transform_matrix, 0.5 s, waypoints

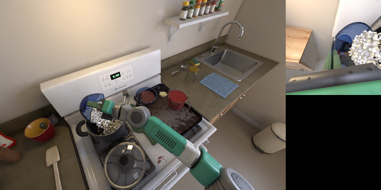R 656 -42 1211, 80 60 -8, 19 -37 -91, 3. Base. Head -34 47. Camera 266 -45 1613, 56 -39 -73, -56 -83 0
matrix: 0.576 0.188 0.796 0.656 -0.707 -0.375 0.600 -0.042 0.411 -0.908 -0.083 1.211; gripper: 0.003
base: 0.000 0.000 0.000
head: -0.600 0.819

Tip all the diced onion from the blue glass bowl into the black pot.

matrix: 0.487 0.394 0.779 0.624 -0.793 -0.174 0.584 -0.075 0.366 -0.902 0.228 1.203; gripper: 0.000
